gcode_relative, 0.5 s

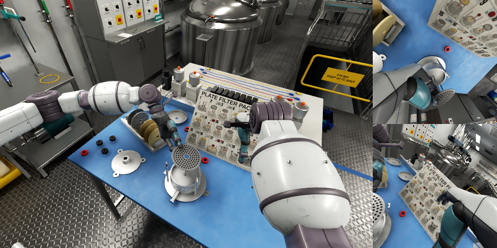R 757 -431 250, 1 -1 -100, 94 35 0, 119, tips 21 -28 143, 30 144 145, 6 145 146. L 662 -224 199, -52 -85 -1, 0 -1 100, 0, tips 22 -49 153, 29 -68 154, 6 -66 154. Base. Camera 243 -471 773, 65 34 -68, 48 -88 2

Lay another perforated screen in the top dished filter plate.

T2 G91 G1 X0.0 Y0.1 Z-2.3 A-0.4 B0.2 C-0.1 S0.0
